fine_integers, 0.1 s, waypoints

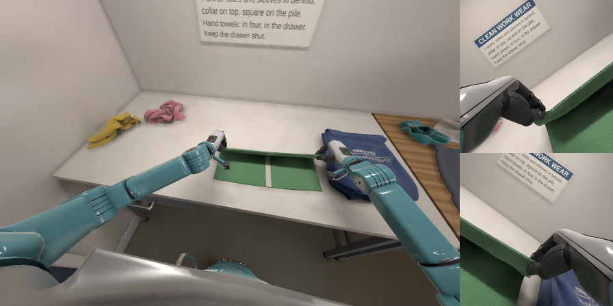R 589 -280 909, 44 18 -88, 89 3 46, 0, tips 16 38 124, 22 49 125, 4 48 126. L 570 119 908, 45 -16 -88, -89 -2 -45, 0, tips 12 -40 124, 22 -49 125, 5 -49 125. Base. Head 10 50. Camera 131 13 1396, 63 11 -77, 18 -98 0
58944,-27971,90862,19461,20937,6642,0,1620,3828,12422,2174,4910,12530,386,4827,12586,57036,11916,90770,-19979,20354,-6522,0,1240,-3996,12386,2201,-4929,12537,491,-4905,12495,0,0,0,1760,8726

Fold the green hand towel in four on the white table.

56975,-28321,89862,19160,20835,7015,0,1993,7482,10406,1749,2386,11057,547,3561,11743,54082,11391,89770,-19952,20364,-6531,0,2035,-7483,10498,1814,-2504,11203,475,-3776,11830,16,71,6,1754,8727
